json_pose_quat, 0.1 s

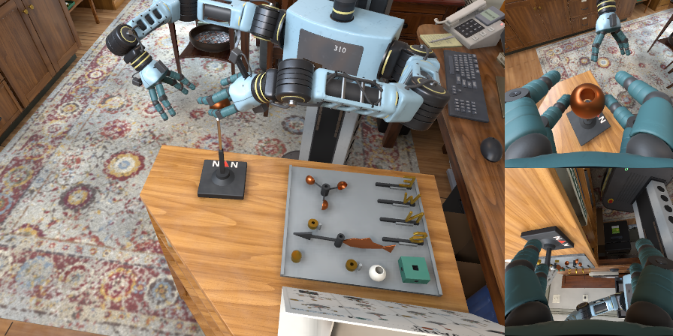R 428 -333 918, -14 63 -76, -98 -21 0, 112, tips 19 -66 131, 19 66 131, -19 66 131, -19 -66 131. L 523 -107 1083, -4 -85 -53, -100 5 0, 66, tips 18 40 131, 19 -42 131, -19 -31 133, -19 28 133. Base. Camera 1041 295 1584, -57 -34 -75, -52 85 1
{"right": {"position": [0.428, -0.333, 0.918], "rotation": [0.216, -0.731, 0.590, 0.267], "gripper": 0.112, "thumb": [0.019, -0.066, 0.131], "index": [0.019, 0.066, 0.131], "middle": [-0.019, 0.066, 0.131], "ring": [-0.019, -0.066, 0.131]}, "left": {"position": [0.523, -0.107, 1.083], "rotation": [0.350, 0.603, -0.635, 0.334], "gripper": 0.066, "thumb": [0.018, 0.040, 0.131], "index": [0.019, -0.042, 0.131], "middle": [-0.019, -0.031, 0.133], "ring": [-0.019, 0.028, 0.133]}, "base": [0.000, 0.000, 0.000]}

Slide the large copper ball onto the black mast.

{"left": {"position": [0.523, -0.116, 1.075], "rotation": [0.346, 0.605, -0.637, 0.330], "thumb": [0.019, 0.040, 0.131], "index": [0.019, -0.042, 0.132], "middle": [-0.019, -0.019, 0.131], "ring": [-0.019, 0.016, 0.131]}}
